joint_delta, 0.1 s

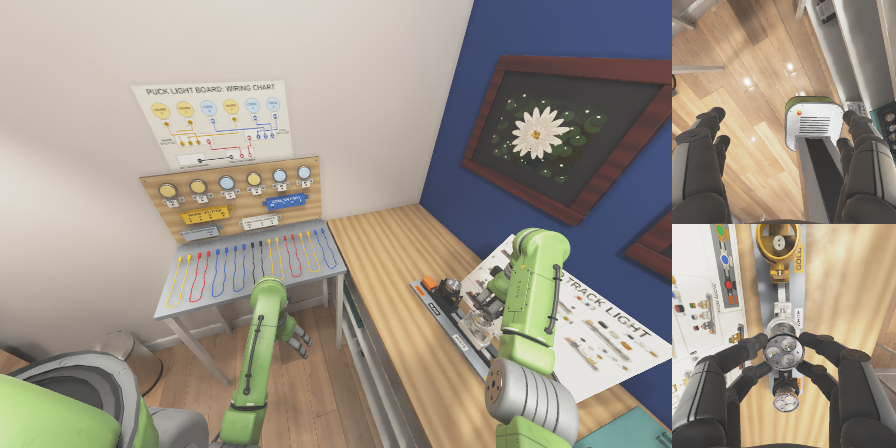R joints 17 17 54 46 108 161 -31, 567 -345 192, -1 0 -100, -53 85 1, 33, tips 18 -25 146, 18 24 146, -18 22 146, -18 -22 146. L joints 8 -27 49 94 67 -156 149, 391 244 78, 0 0 -100, 0 -100 0, 126, tips 18 74 147, 18 -74 147, -18 -74 147, -18 74 147. Torso joints 775. Base. Camera 119 19 794, 77 17 -62, 22 -98 0

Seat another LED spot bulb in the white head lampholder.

R500503450544527473526485t499515495i500477492m500479492r500521492 B500500500
